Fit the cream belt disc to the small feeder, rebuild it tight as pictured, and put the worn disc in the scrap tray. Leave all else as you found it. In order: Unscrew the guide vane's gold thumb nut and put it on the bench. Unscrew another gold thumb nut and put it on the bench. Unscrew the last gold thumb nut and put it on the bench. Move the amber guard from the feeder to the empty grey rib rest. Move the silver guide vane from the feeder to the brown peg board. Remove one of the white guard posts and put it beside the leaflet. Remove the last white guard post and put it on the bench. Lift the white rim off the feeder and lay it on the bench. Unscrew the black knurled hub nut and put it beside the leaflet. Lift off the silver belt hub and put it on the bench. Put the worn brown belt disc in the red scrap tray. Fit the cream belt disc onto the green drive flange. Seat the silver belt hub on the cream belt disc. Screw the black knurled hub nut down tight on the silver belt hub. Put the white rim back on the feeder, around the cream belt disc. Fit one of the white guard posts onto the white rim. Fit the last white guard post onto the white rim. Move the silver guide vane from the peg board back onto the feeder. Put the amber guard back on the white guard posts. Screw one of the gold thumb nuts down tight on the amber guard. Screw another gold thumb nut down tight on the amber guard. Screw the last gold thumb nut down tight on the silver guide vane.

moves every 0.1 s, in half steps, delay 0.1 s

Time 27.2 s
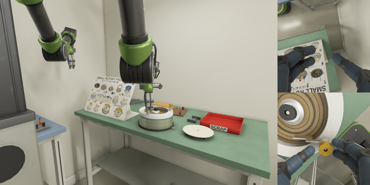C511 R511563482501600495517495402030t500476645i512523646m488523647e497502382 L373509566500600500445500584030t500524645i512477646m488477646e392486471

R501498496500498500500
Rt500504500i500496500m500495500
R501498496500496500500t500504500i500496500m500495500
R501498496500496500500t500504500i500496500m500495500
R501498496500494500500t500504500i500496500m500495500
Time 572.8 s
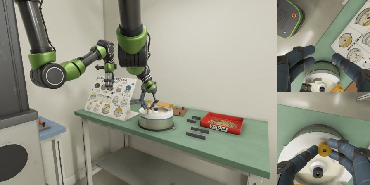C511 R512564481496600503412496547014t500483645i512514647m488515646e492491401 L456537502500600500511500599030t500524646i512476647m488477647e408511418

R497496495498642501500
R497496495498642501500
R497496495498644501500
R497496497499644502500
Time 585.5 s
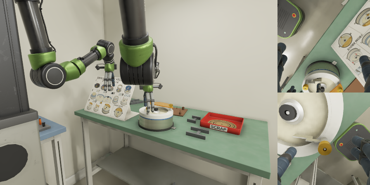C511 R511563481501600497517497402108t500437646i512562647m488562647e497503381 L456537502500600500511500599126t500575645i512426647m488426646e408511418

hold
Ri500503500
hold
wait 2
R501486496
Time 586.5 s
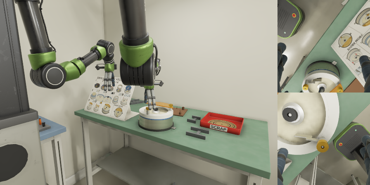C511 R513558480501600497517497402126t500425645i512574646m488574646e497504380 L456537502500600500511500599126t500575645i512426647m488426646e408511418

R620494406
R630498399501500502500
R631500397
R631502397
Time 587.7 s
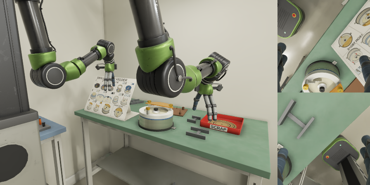C511 R573558435500600499517499402126t500425645i512574646m488574646e511507361 L456537502500600500511500599126t500575645i512426647m488426646e408511418

R503498497
hold
hold
hold
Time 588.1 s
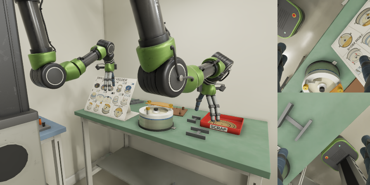C511 R574558434500600499517499402126t500425645i512574646m488574646e512507361 L456537502500600500511500599126t500575645i512426647m488426646e408511418

hold
L501498498
hold
hold
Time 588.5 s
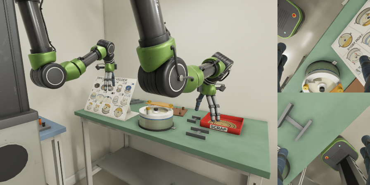C511 R574558434500600499517499402126t500425645i512574646m488574646e512507361 L456537502500600500511500599126t500575645i512426647m488426646e408511418

hold
hold
hold
hold
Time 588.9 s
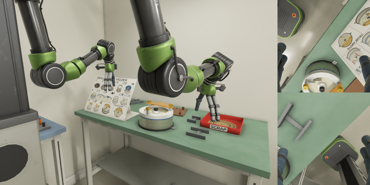C511 R574558434500600499517499402126t500425645i512574646m488574646e512507361 L456537502500600500511500599126t500575645i512426647m488426646e408511418

done
